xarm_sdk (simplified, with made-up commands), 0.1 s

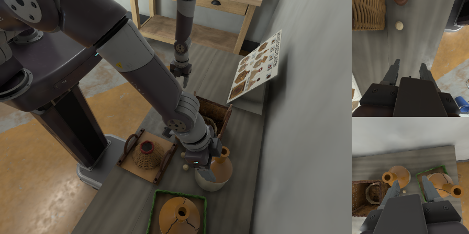R 642 -132 282, 46 4 -89, 8 -100 -1, 62. L 378 321 102, 0 0 -100, -100 6 0, 55. Base. Camera 603 -359 766, -19 56 -80, 93 38 4
right.set_servo_cartesian([642.0, -131.8, 281.8, -179.7, -27.7, 4.4])
right.set_gripper_position(558)
left.set_servo_cartesian([378.2, 321.0, 101.8, 180.0, -0.1, -93.3])
left.set_gripper_position(493)
base.move(0.0, 0.0, 0.0)

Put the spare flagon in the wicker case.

right.set_servo_cartesian([653.8, -83.8, 275.3, -179.3, -28.1, 8.8])
left.set_servo_cartesian([377.8, 320.7, 101.7, 180.0, -0.1, -93.3])
base.move(-0.1, -0.1, 0.0)
